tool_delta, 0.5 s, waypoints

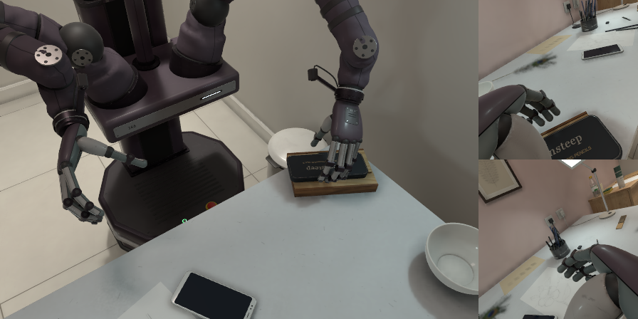R -221 553 458, 81 44 -39, -42 -3 -91, 114, tips 15 -24 137, 21 109 141, 4 109 141, -13 110 136, -28 111 118. L 188 686 650, -30 95 -7, -5 6 100, 107, tips 15 18 139, 21 -104 141, 4 -103 141, -13 -101 136, -28 -105 121. Camera 749, 0 73 69, 100 1 0

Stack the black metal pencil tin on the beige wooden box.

R500500500500500500500 L533511423503503499508t500507498i500494500m500493500r500491499l500494497
